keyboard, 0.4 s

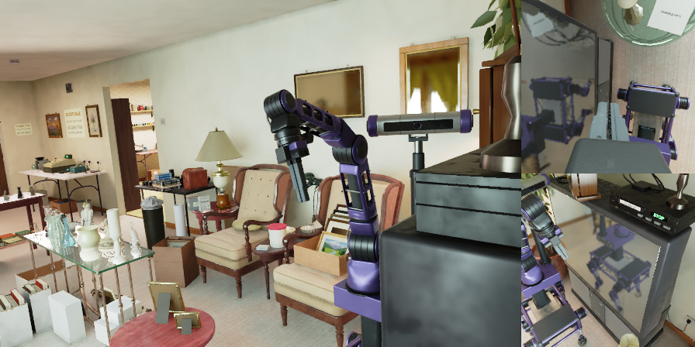R 90 233 1016, 17 96 -24, -63 29 72, 3. Camera 1593, -1 16 99, 100 8 0

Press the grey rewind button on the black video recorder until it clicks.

> d12 r16 s63 k13 e2 l9 x2
